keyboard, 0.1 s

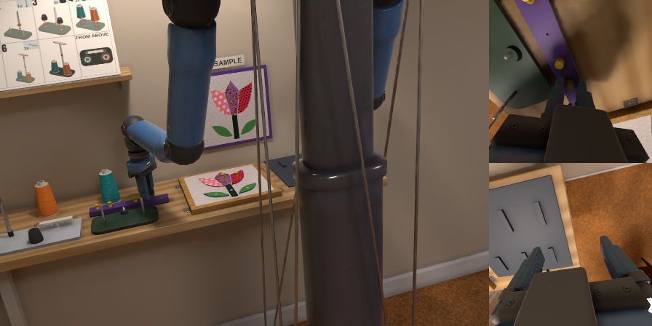R 338 473 1612, 0 100 0, 96 0 26, 94. L -375 577 1355, 0 100 0, 32 0 95, 22. Base. Camera 614, -4 35 94, 99 10 0

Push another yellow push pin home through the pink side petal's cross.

L> x22
